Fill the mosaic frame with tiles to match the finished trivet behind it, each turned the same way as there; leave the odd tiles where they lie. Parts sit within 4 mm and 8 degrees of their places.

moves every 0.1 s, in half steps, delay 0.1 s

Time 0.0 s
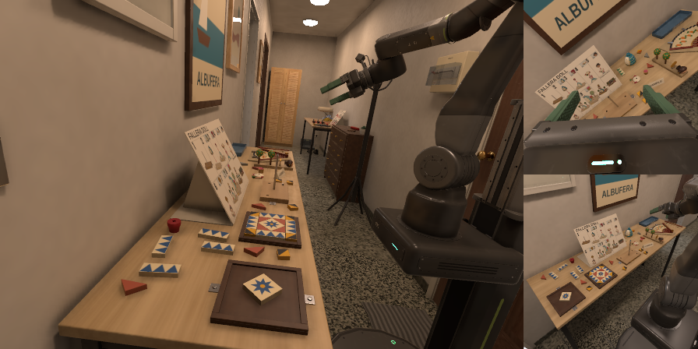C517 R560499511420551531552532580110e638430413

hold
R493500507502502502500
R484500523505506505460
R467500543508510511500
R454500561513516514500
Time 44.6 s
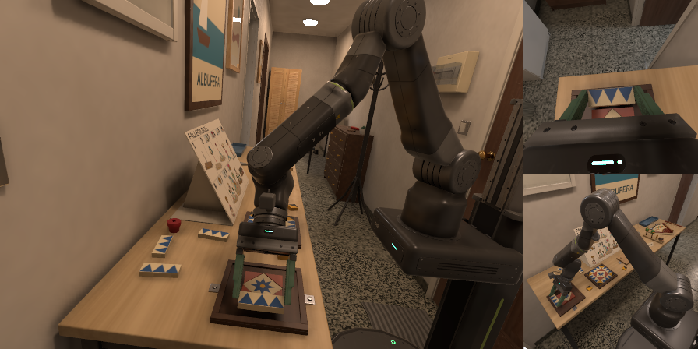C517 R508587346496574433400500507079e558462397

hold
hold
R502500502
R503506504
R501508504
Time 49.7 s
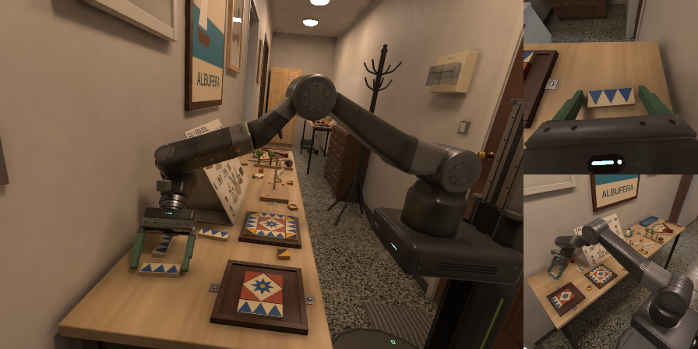C517 R455593371504564423400500495095e529499416

hold
R502498500500500500460
R502498500500500500490
R502498502500500500490
R502498502500500500490
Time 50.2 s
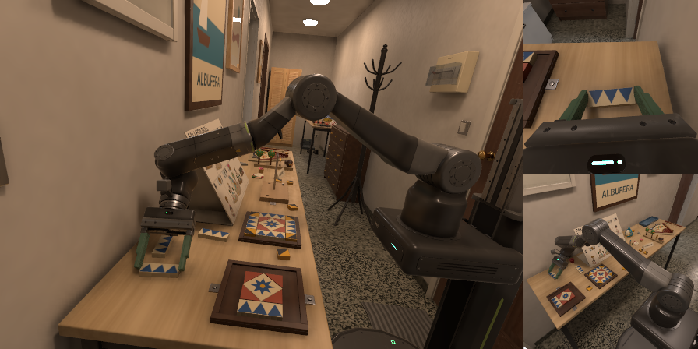C517 R455593371504564423400500495079e529499416

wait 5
R502480500500500502500
R500460498498502502500
R493440493499510504500
R487434486497520507500
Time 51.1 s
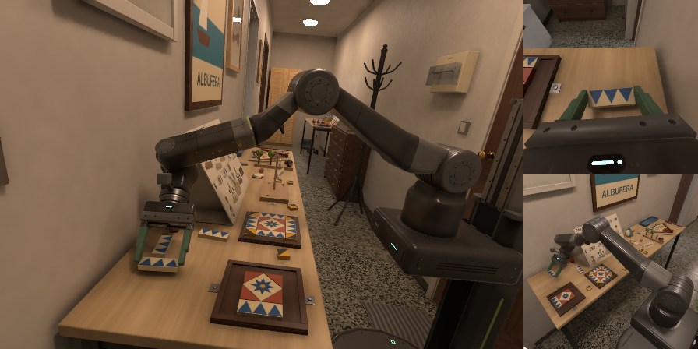C517 R455588371502564423400499497079e530496416

R486442480497528505500
R486460480496534501500
R489476482496538499500
R493484483496538499500
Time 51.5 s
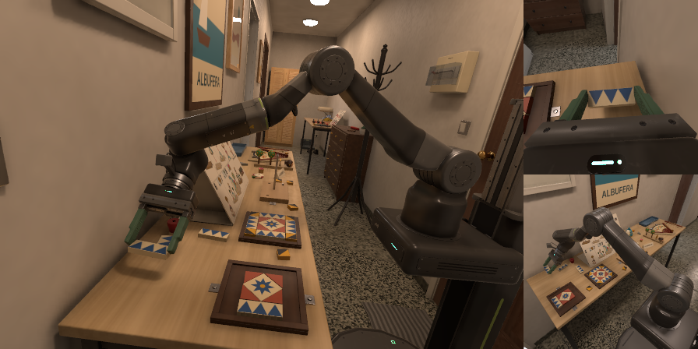C517 R451578367483562423402497519079e536485415

R499490484495538497500
R501494486495536497500
R506496487497536494500
R508498488497538494500
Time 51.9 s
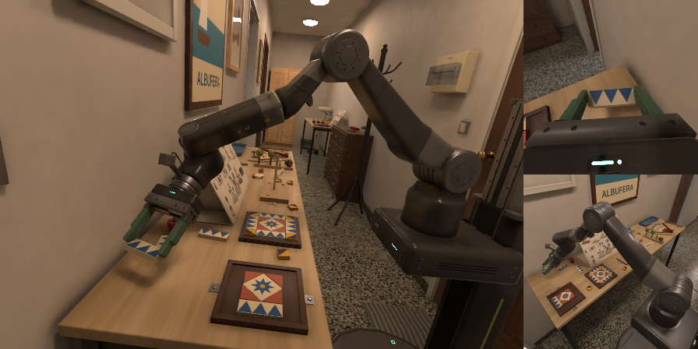C517 R450576363464560429411501546079e541478412

R512496490497538496500
R517498491497536496500
R523498492497536494500
R528498495497538494500
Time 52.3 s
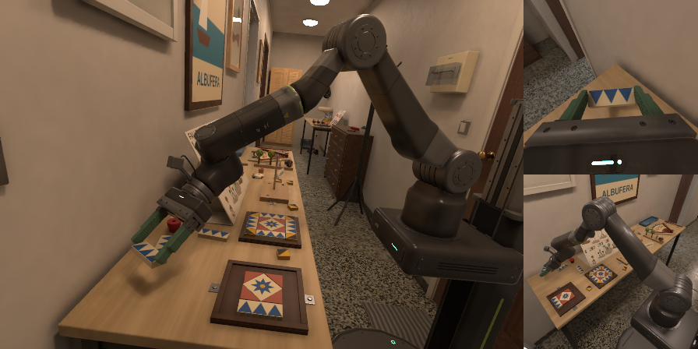C517 R453576361448560440427505569079e546471407

R532496498497538496500
R536498497499536496500
R541500501499536496500
R547498502500538498500
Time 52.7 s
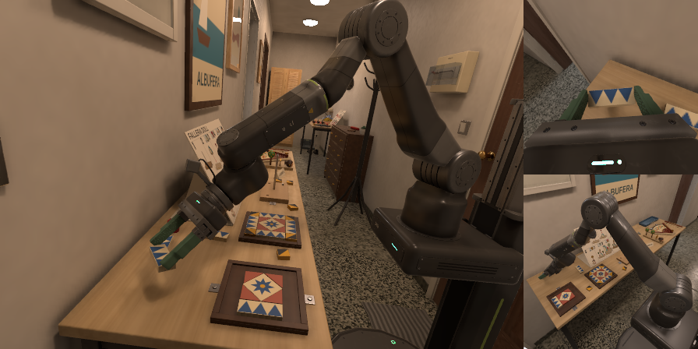C517 R460576360435562456449508586079e553465402

R554498504500538500500
R560500505502538500500
R569504510502538500500
R576506513504536499500
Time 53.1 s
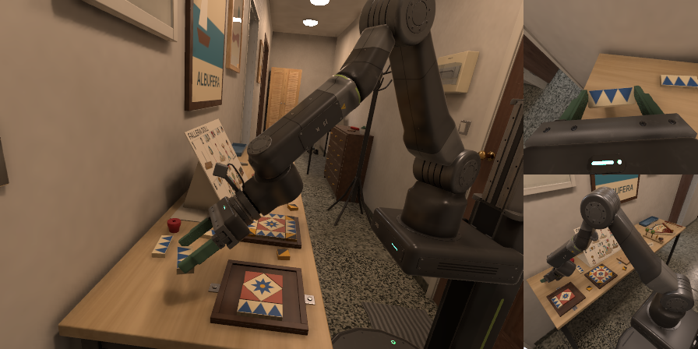C517 R471576360425562476476508597079e561460395

R580514514506534499500
R580522514508532501500
R570532514508526499500
R553538513508518497500
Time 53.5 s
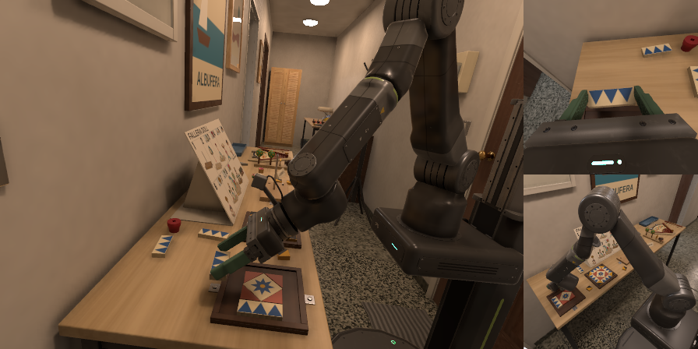C517 R488580362422563498501504600079e569458387

R530536509506508497500
R513530504
R502518502
R500504502500500500500
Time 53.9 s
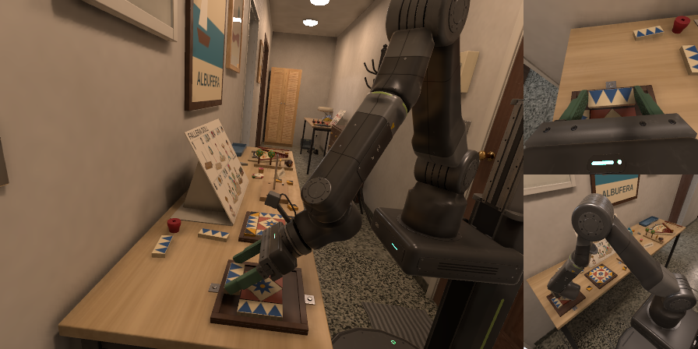C517 R493587364423564505506501600079e568461382

hold
hold
R502502502
R502506502
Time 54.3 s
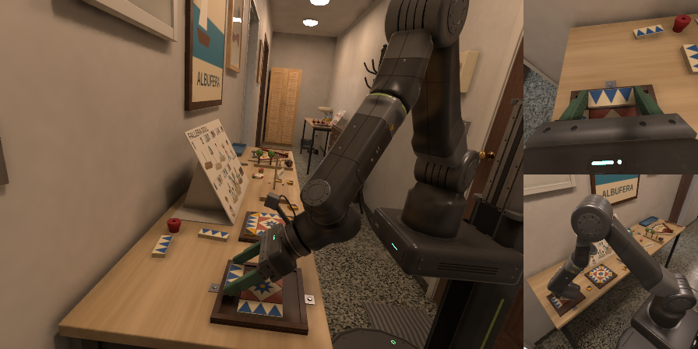C517 R493587364423564505507501600079e568462381

R502506502
R502506502500502500500
R502508502
R502508502
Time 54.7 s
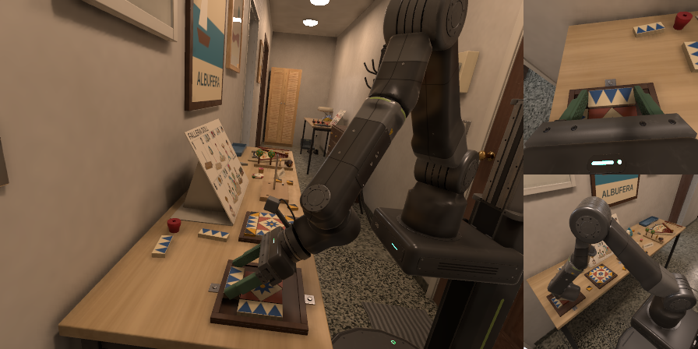C517 R493589364424564505507500600079e567463380

R502506502
R502504502500500500510
hold
hold
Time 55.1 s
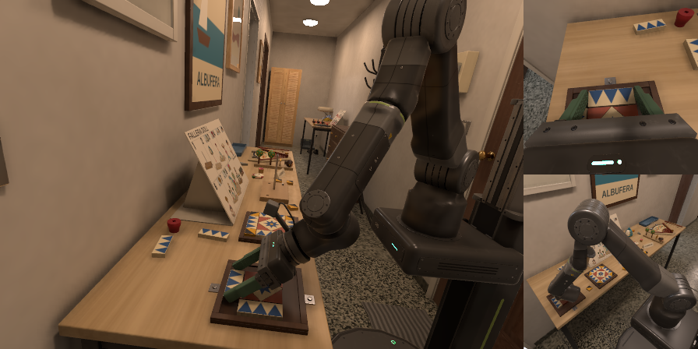C517 R493591364424564506507500600079e566464379

hold
hold
hold
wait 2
R502482502
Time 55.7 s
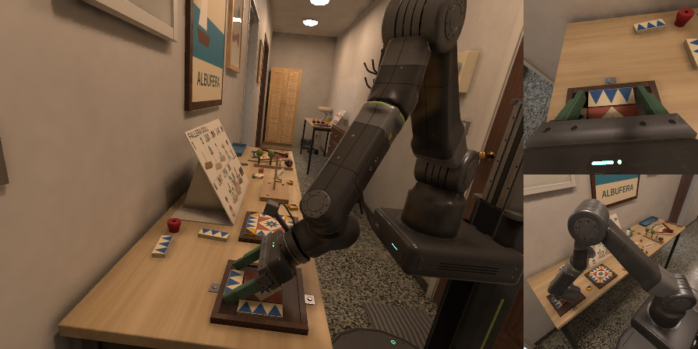C517 R493591364424564505507500600089e566465379

R501464506500500502460
R496448521499500504460
R486444543497502505460
R474454568497504505500
